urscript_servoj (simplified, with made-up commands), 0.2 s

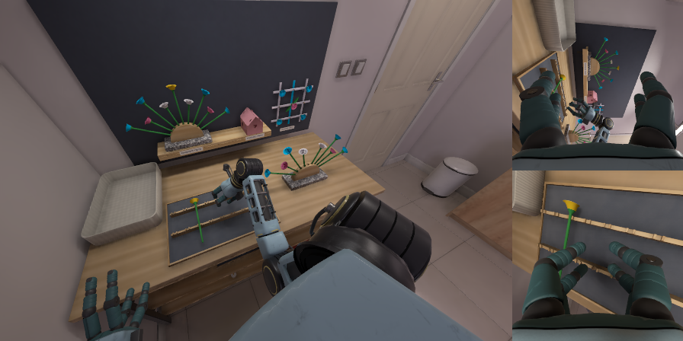R joints 11 -8 25 111 15 -99 82, 496 -280 94, 44 28 -85, -12 -92 -37, 30, tips 18 -23 131, 19 23 131, -19 24 131, -19 -23 131. L joints -31 31 -29 132 -98 -14 -70, 397 71 197, 89 -46 6, -2 8 100, 112, tips 19 66 131, 19 -66 131, -19 -66 131, -19 66 131. Torso joints 747. Base. Head -47 43. Camera 108 -60 652, 50 -53 -69, -73 -68 0
right: servoj([0.1856, -0.1446, 0.4328, 1.9300, 0.2553, -1.7244, 1.4234])
right: rq_move(186)
right: set_thumb([0.018, -0.023, 0.131])
right: set_index([0.019, 0.023, 0.131])
right: set_middle([-0.019, 0.024, 0.131])
right: set_ring([-0.019, -0.023, 0.131])
left: servoj([-0.5397, 0.5461, -0.4991, 2.2982, -1.7114, -0.2402, -1.2281])
left: rq_move(0)
left: set_thumb([0.019, 0.066, 0.131])
left: set_index([0.019, -0.066, 0.131])
left: set_middle([-0.019, -0.066, 0.131])
left: set_ring([-0.019, 0.066, 0.131])
set_torso([0.747])
set_base([0.000, 0.000, 0.0000])
set_head([-0.8219, 0.7544])

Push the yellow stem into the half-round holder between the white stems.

right: servoj([0.3645, -0.1526, 0.2847, 1.7079, 0.0741, -1.8015, 1.6601])
left: servoj([-0.5382, 0.5482, -0.4997, 2.2975, -1.7132, -0.2410, -1.2243])
set_base([0.000, 0.000, -0.0001])
set_head([-0.8206, 0.7544])
